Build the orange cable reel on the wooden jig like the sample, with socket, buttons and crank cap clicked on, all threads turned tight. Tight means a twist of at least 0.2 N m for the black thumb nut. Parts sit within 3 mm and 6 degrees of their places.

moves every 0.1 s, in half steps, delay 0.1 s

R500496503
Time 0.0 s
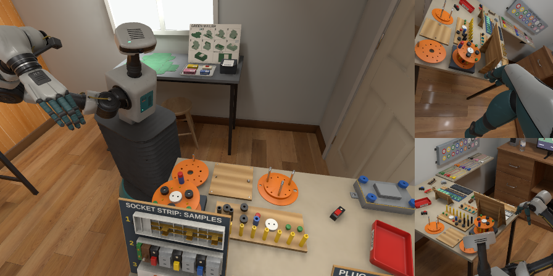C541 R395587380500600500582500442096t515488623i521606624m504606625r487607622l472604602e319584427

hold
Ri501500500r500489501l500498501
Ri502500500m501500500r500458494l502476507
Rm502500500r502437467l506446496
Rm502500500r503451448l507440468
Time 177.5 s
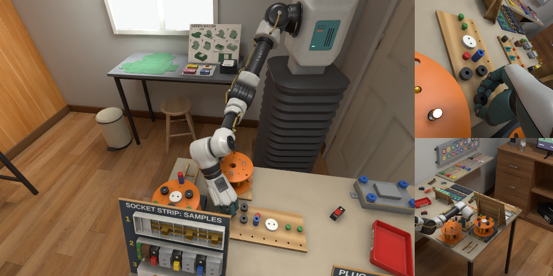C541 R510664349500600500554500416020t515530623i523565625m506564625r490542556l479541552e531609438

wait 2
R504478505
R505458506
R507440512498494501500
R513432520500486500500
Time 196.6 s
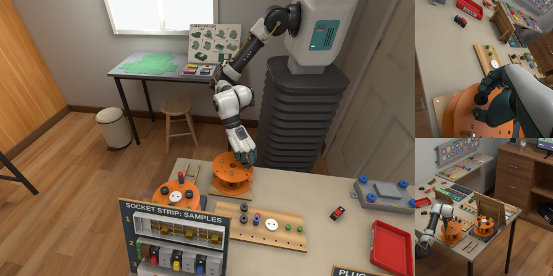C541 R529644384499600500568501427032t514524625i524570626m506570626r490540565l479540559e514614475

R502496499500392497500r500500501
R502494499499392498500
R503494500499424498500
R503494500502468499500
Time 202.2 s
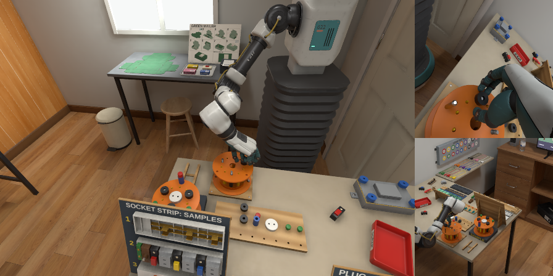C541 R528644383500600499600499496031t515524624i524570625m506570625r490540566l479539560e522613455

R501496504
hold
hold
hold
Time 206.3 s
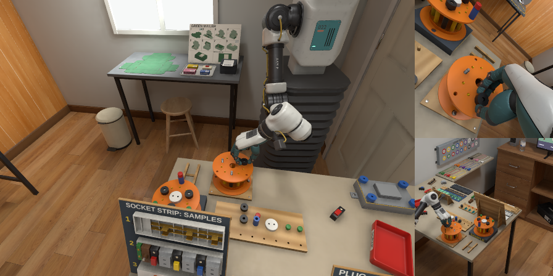C541 R529644383500600501401500517019t513530624i524563625m506565625r490543556l478542551e572627450

R500496503500492500500t500499500i499500500m500501500
R500496503500464500500t500498500i500502500m500502500
R500496503500424500500t500496500i500504500m500504500
R502496503499396498500i500504500m500504500
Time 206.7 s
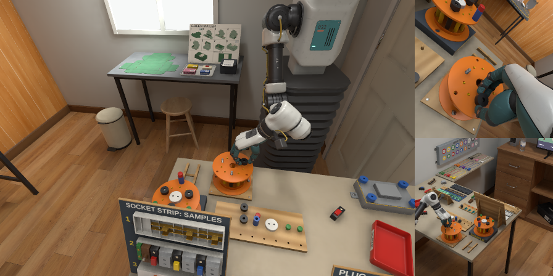C541 R529644383500600501400500499024t514527624i524564625m506567625r490543556l478542551e571629455

R501496504497388500500i500503500m500502500
R501496504498388501500t500499500i500502500r500499502l500499501
R501496502498392501500t501499500i500502500r500497503l500500503
R503496500499394498500t501498500r500498506l501498505
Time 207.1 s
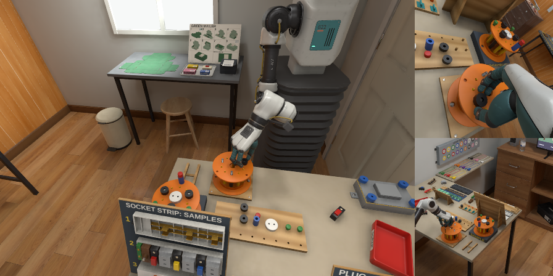C541 R529644383500600501431500428029t514525624i524568625m506570625r490542557l478541552e558634471

R503496500499396498500l500499503
R503496500499400498500m500501500r500500503l501498503
R504496502499402498500r500500502l501498503
R504496502499402498500r500500502l501499503
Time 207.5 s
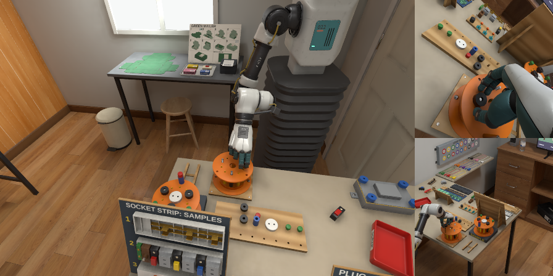C541 R528644383499600500498500400032t514523624i524569625m506570625r490540562l479539557e529625481

R501496502500398497500i500501501r500500502
R500496500500396497500r500500502
R500496500499394498500l500500501
R502496499499394498500
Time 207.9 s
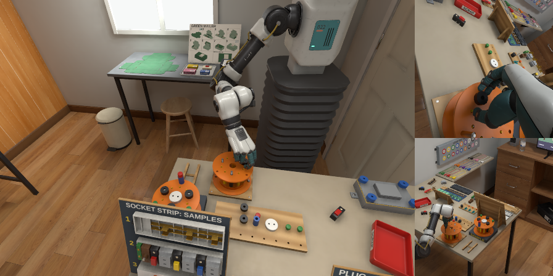C541 R528644384499600500566501425032t514523624i524571626m506571625r490540565l479539559e514614475

R502494499500390497500
R503494498500390497500
R504494499500420497500
R503494500502464499500
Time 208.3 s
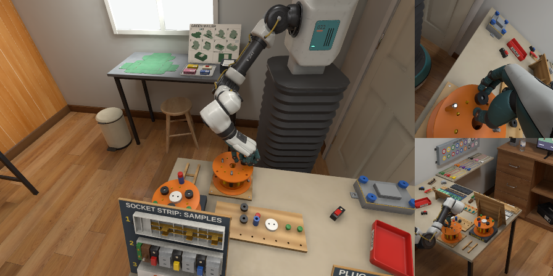C541 R528644383500600499600500492032t514523624i524571626m506571625r490540566l479539560e522613455

hold
hold
R502496503500500500500
hold
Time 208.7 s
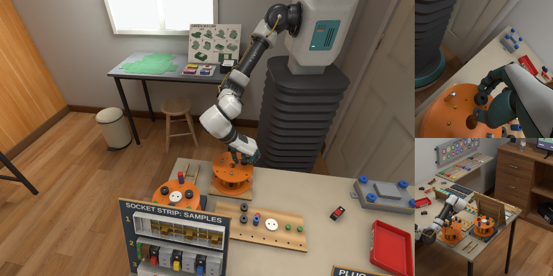C541 R528644383500600500600500500032t514523624i524571626m506571625r490540566l479539560e522613454

Rt501504501i500493500m500496501
hold
Rt500504500i500493499m500495500
Rt500505500i499498500m500494500
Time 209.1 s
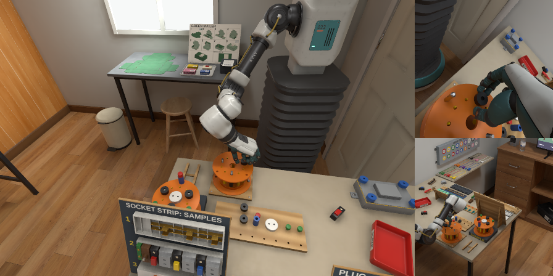C541 R528644383500600500600500501025t515527625i524566626m506567626r490540566l479539560e522613454

R501498502t500504499i499496499m500498499
Rt501509498i499493498m500496498r500501498l500501498
Rt501515495i499489497m500493496r500500497l501500497
Rt501516495i498489497m500491497r500500497l501500497
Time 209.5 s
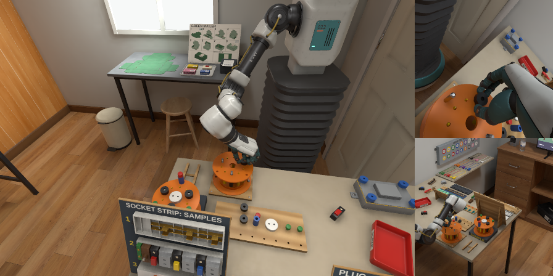C541 R528644383500600500600500501020t515530624i524565626m506565625r490540564l479539558e522613454

R502496503500514500500i498488497m500491497r500500497l501501497
R502496503500556503500t501511497i498490497m500493498r500500497l501500498
R500498503500592503500r500500497l500500498
R501498504500606500500t503513496m499492497r500500497l500500498
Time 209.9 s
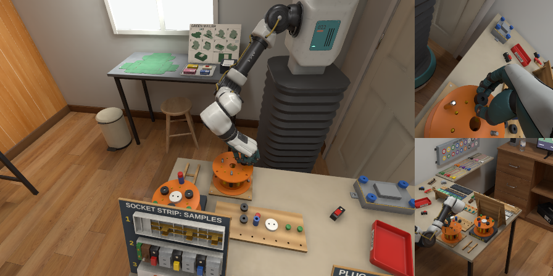C541 R529644383499600500594501465019t514530624i524564626m507565625r490540560l479539555e517614465

R500498503500608500500t503516495i498489497m499491497l500500498
R501498502498608501500r500501498l500501498
R503498500498608501500t503516495
R502498499498604501500i498488496l500501499
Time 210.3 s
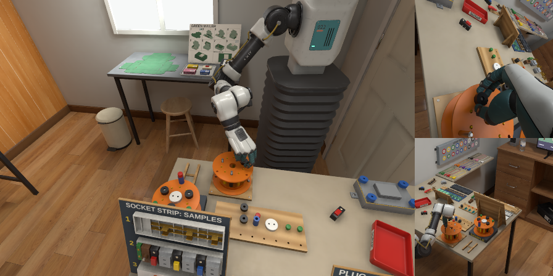C541 R529644384500600500541500409019t515531624i524564626m506565625r490541558l479540552e517618481

R502498499498600501500t503515495r499501499l500501499
R502498499501598502500
R502498499501598502500t502513496i498491497m500494497r500501499l500501499
R500500500502600503500t502516495i498490497m500493497r500502499
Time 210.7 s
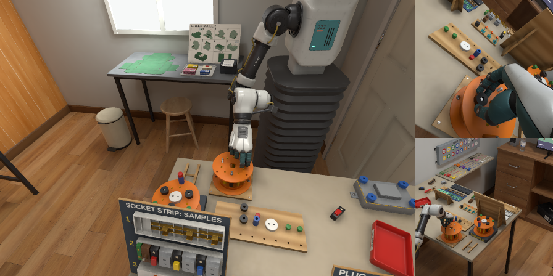C541 R529644383501600500470500405019t515530624i524563625m506564625r490542557l478542551e544631478

R500498500502604503500t503518495
R502498499502606503500
R502498499502610503500
R499498498501612502500
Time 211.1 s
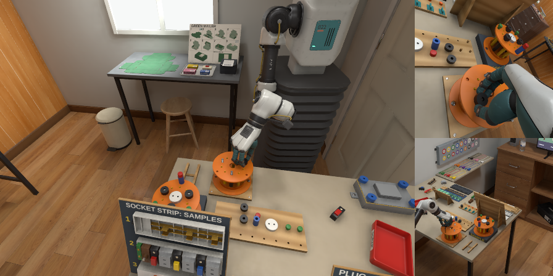C541 R529644383501600500411501454019t514530624i525563625m506564625r490543556l478542551e568632464

R499500498501612502500
R499498498502596503500
R500498500501552502500t504516495m500494498
R500498500
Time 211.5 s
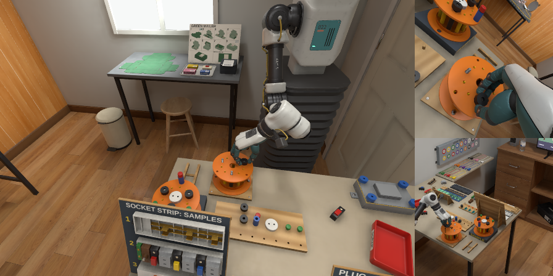C541 R529644383500600500401500516019t514530624i525563625m506564625r490543556l478542551e572627451

Rt504514496i498492497m500495498
Rt504516495i498491497m500494498
Rt502510498i499495499m500496499
R500496500501496502500t500502500i500499500m500499500
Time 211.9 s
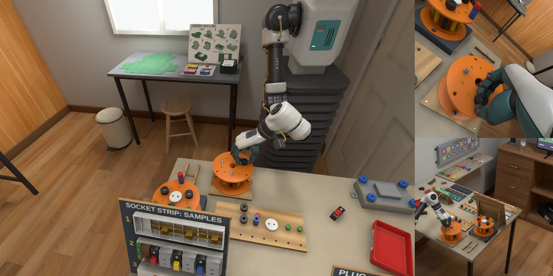C541 R529644383500600500401500517019t514529624i524563625m506564625r490543556l478542551e572627450

R501496502500476500500t500498500i500502500m500502500
R501498502500436500500t500497500i500504500m500504500
R501498502500404500500t500495500i500507500m500506500r500499501l500499501
R501496504500390500500t500495500r500499502
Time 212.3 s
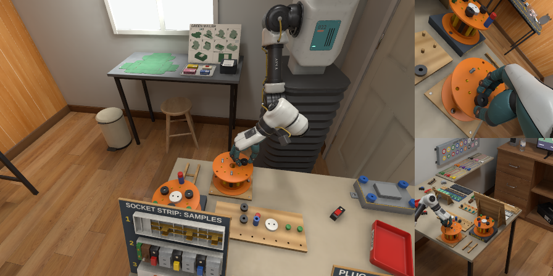C541 R529644383500600501403500476028t514525624i525567626m506568625r490543556l478542551e571631459

R501494504500388500500t501498500i499503500m500502500r500498506l501498505
R502496503497392500500r500499504l501499503
R501496502497394500500r500497504l501499506
R501496502499398498500r500499505
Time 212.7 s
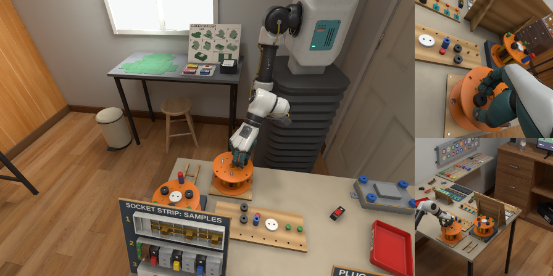C541 R528644383499600500450500413032t515523624i524570626m506570625r490540561l479540556e553633474

R501496502500402500500l500499504
R504496502499402498500
R503496500500404497500
R501496502500400497500
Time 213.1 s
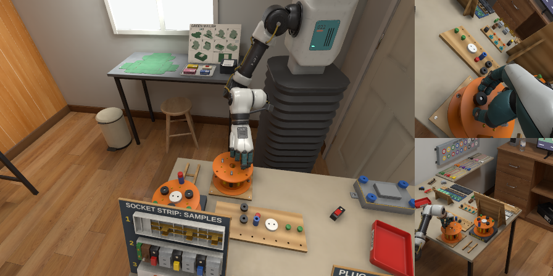C541 R529644384499600500520500402032t515523624i524570626m506570625r490540566l478539560e524623482

R500496500500398497500
R500496500500394497500
R500496497500396497500
R500496497499394498500
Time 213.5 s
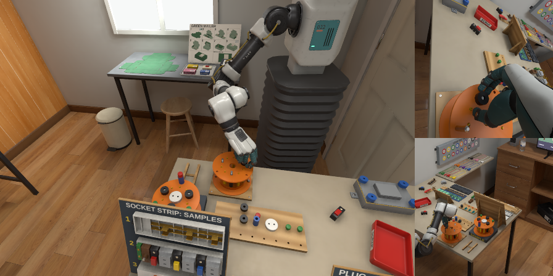C541 R528644384499600500582501443032t515523624i524570626m506570625r490540566l478539560e514614472

R502496499499390498500
R503494500502408499500
R503494500502452499500
hold
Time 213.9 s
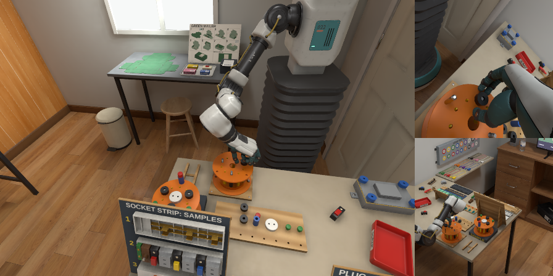C541 R528644383501600499600499500032t515523624i524570626m506570625r490540566l478539560e522613455

hold
hold
hold
R503496500t500505500i500494500m500495500
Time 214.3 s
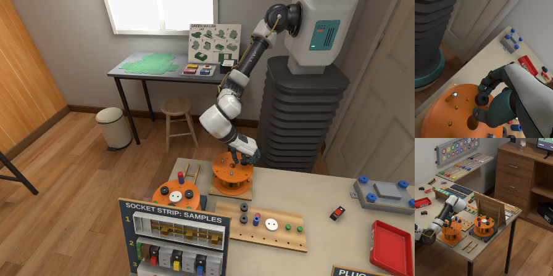C541 R528644383501600500600499500032t515523624i524570626m506570625r490540566l478539560e522613454

R503496500
Rt500505500i500494500m500495500
Rt500502500i500498500m500499500
Rt500504499i500496499m500498499l500500499
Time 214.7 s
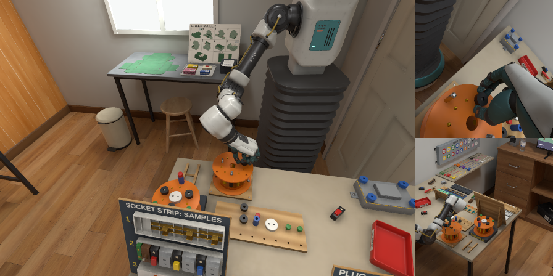C541 R528644383501600500600499500022t515529624i524565626m506567626r490540566l478539559e522613454

Rt501510497i499493498m500495498r500501498l501501498
Rt501516495i498490497m500491497r500500497l501501497
Rt501513496i498492497m500492497r500500497
R501496502500504500500t501510497m500493497r500500497l500500498
R501498502501540502500t501512496r500500497l500500498
R501498502500584503500t501514496i499491498m499492497r500500497l500500498
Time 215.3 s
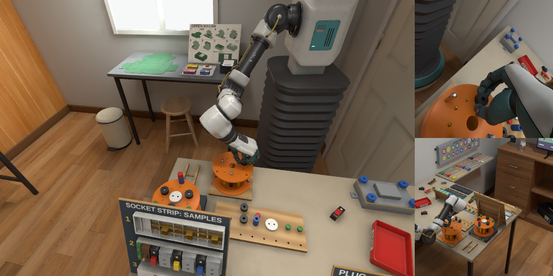C541 R528644383501600500600499496020t515530624i523564625m506566625r490540562l479540556e520614458

R500496503498606501500i499491497r500500497l501501498
R500498503498608501500i499490497l500501498
R500498500500606500500m500491497r500501498l500501498
R502498499500604500500
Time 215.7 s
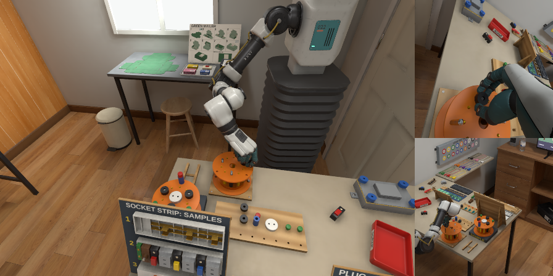C541 R529644384500600500570501429019t515532624i524565625m506566625r490540559l479541553e514615477

R502498499498602501500
R502498499498602501500m500492497r499501498l500501498
R502498499500600503500
R502498499500598503500
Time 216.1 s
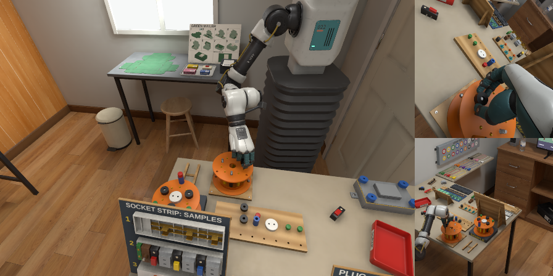C541 R529644384501600500504500400019t515531624i525564625m506565625r490541557l478542551e533627481

R500498497501600502500r500502499
R499498498501602502500
R499498498502606503500t502515495r500501500
R499498498502608503500
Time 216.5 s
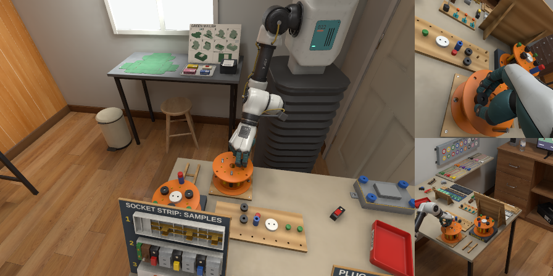C541 R529644383501600499435500424019t515530624i524563625m506565625r490543555l478542550e562633469

R500498500502610503500
R500498500502612503500
R500498500501608502500
R498496501500572503500
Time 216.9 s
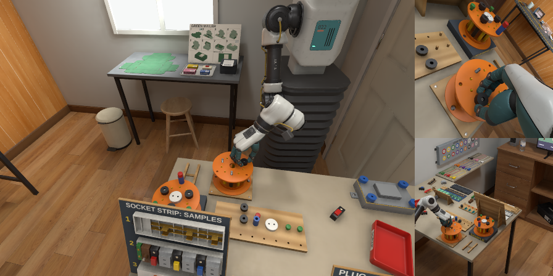C541 R529645383501600500400501495019t515530624i524563625m506565625r490543556l478542550e572628453

hold
R500496503500504500500
R500496503500500500500t504517495i498493498m500494498
hold
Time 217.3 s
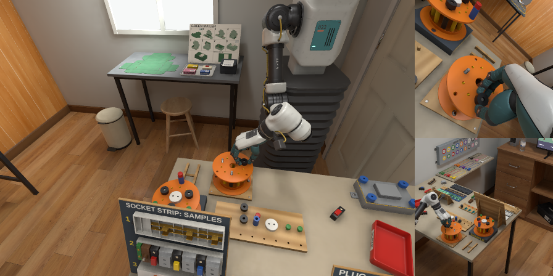C541 R529645383500600500401500517019t514530624i524562625m506564625r490543556l478542550e572627450

R500498500t503514496i499495498m500495498
R500496500500496500500t501505499i500498499m500498499
R500496500500488500500t500499500i500501500m500501500
R501496502500452500500t500497500i500503500m500503500
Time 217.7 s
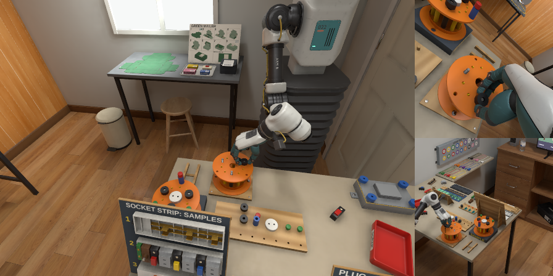C541 R529644383500600501401500515021t515529624i524563625m506565625r490543556l478542550e572627451

R501496502500412500500t500496500i500504500m500504500
R501496504499394498500
R502496506497388500500
R502496503497390500500i500502500m500501500r500498504l500499503
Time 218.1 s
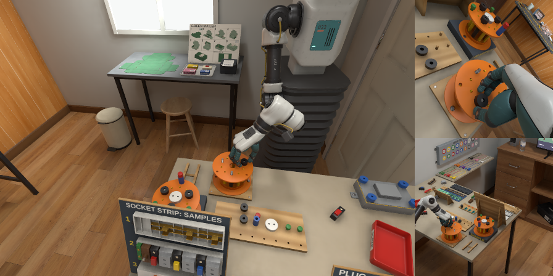C541 R528644383501600501411501455029t515525624i524567625m506569625r490543556l478542550e566633465

R503496500498392501500t500499500i500502500r500499504
R503496500498396501500m500501500r500498507l501498506
R503496500499400498500i500501500l500499503
R502496503500402497500r500500503
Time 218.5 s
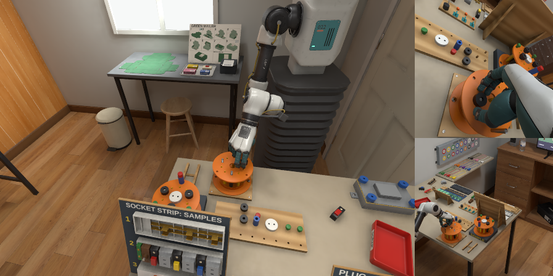C541 R528644383499600500468500405031t515524624i524569625m506570625r490541562l478540556e542631478

R502496503499402498500r500500502l500500502
R503496500499402498500r500500502
R503496500500398497500
R502496499500394497500r500500501l501500501
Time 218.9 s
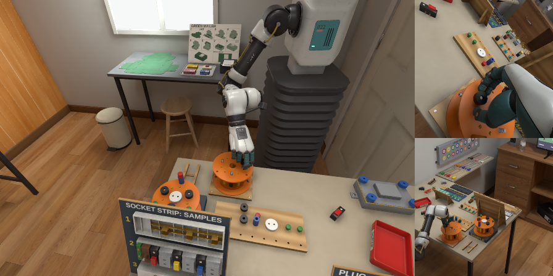C541 R528644384498600500538501408031t515524624i524570625m506570625r490541565l478540558e517617480

R502496499500392497500r500500501l501500501
R502494499500394497500
R502494499500390497500l500499501
R502496499500396497500
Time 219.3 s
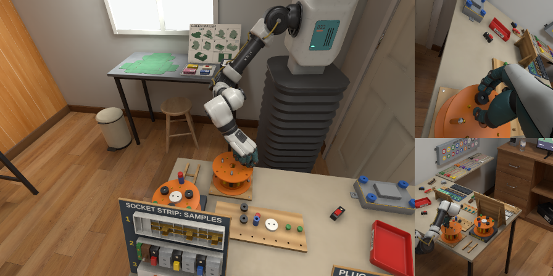C541 R528644384499600500592501461031t515524624i524570625m506570625r490541566l479540559e518614463

R504494499500432497500
hold
hold
R501496504500500500500
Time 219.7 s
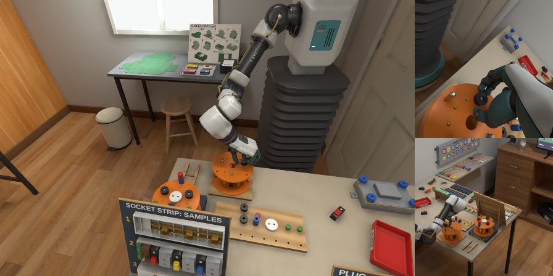C541 R528644383501600500600499501031t515524624i524570625m506570625r490540566l478539559e522613454

hold
hold
Rt500504500i499497500m500496500
R503498500
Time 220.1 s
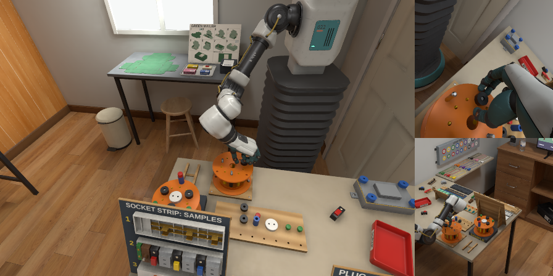C541 R528644383501600500600499501031t515524624i524570625m506570625r490540566l478539559e522613454

Rt500504500i500497500m500496500
Rt500503500i500497500m500501500
Rt500503500i500497500
Rt500499500i500501500m501500500
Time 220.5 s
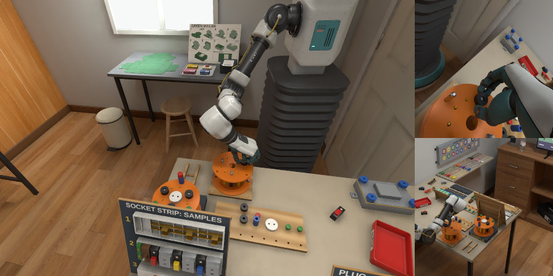C541 R528644383501600500600499501024t515528624i524567625m506568625r490540566l478539559e522613454

Rt501505498i500498499m500496499r500500499l501501499
Rt501509498i499496499m500494499r500500497l501500497
R504498502500508503500t501506499i499497500m500496499l501500497
R502498503500544503500t501507499i499496500m500495499r500500497l501500497
R502498503500582500500t501509498i499496499m500495498r500500497l501500498
R501498504500600500500t501511497i499495498m499494498r500500497l500500498
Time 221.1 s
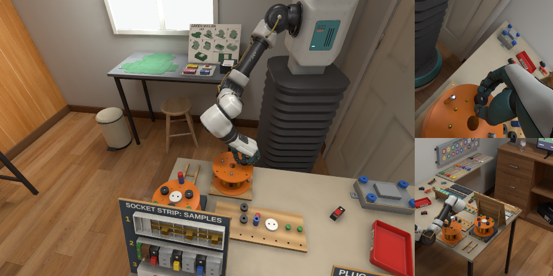C541 R528644383499600500598501479021t515530624i523566625m507566625r490540562l479539556e517614463

R501498502500604500500t501512496i499494498m499493497r500500497l500500498
R503498500498606501500t502514496i499493498m500492497r500500497l500500498
R503498500498606501500i499492498m500491497l500501498
R503498500498604501500m500492497r500501498
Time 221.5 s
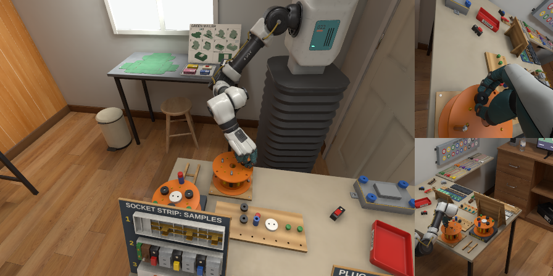C541 R528644384500600500557501418020t515531624i523566625m506566625r490540559l479539553e516617480

R503498498498602501500l500501499
R502498499498600501500t501514495r500501498l500501499
R502498499501598502500
R500498497501600502500
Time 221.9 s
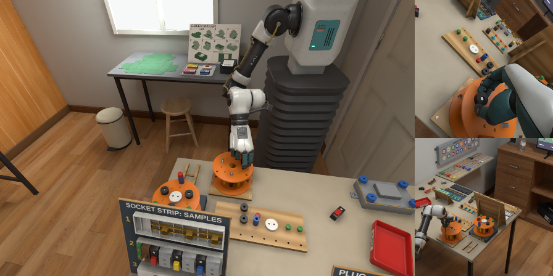C541 R529644384501600499486499401020t515531624i523566625m506566625r490541557l478541552e541631479

R500498497501600502500r499501499l500501499
R500498497502602503500
R499498498502602503500
R499498498502604503500
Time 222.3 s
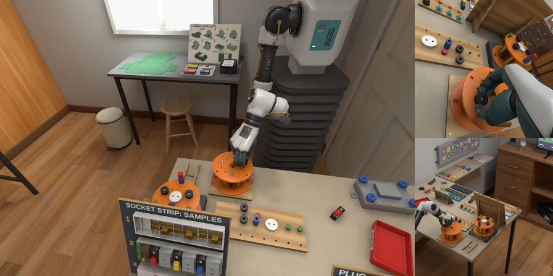C541 R529645383501600500422500437020t514530623i523565625m506565624r490542556l478542551e566633466

R499498498501604502500
R500498500501574502500
R498498501501532502500
Rt504516496i500495499r500501500
